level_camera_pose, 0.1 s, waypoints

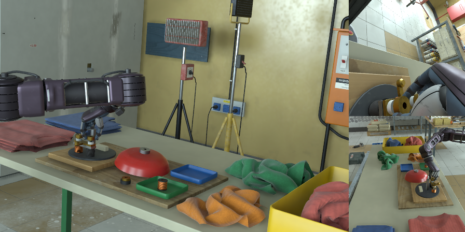R -248 399 1504, -3 97 25, -99 1 -13, 13, tips 13 22 105, 12 57 106, 6 37 53, -8 35 47, -18 35 43. Base. Camera 505, 2 20 98, 100 -7 0
R438600626497597525401501487013t500500500i500500500m500500500r500500500l500500500 B500500500

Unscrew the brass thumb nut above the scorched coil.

R438600626513597522411501546020t500496500i500505499m500500505r500499505l500499503
